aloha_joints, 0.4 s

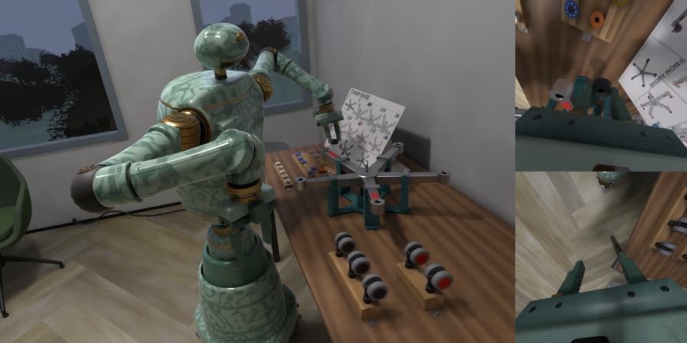R joints 85 89 -67 118 -128 122 -169, 370 -442 300, 0 0 -100, 42 91 0, 63. L joints 54 115 -79 119 125 -46 -43, 298 490 179, 27 -26 -93, 71 71 1, 32. Torso joints 300. Base. Camera 684 -954 737, -44 80 -41, 90 42 -13
[0.945, 2.003, -1.382, 2.070, 2.187, -0.804, -0.751, 0.29, 1.490, 1.559, -1.169, 2.056, -2.228, 2.132, -2.942, 0.57, 0.300, 0.000, 0.000, 0.000]

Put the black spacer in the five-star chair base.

[0.851, 1.882, -1.029, 2.193, 2.051, -0.973, -0.261, 0.00, 1.490, 1.560, -1.169, 2.055, -2.226, 2.131, -2.942, 0.57, 0.300, 0.000, 0.000, 0.000]
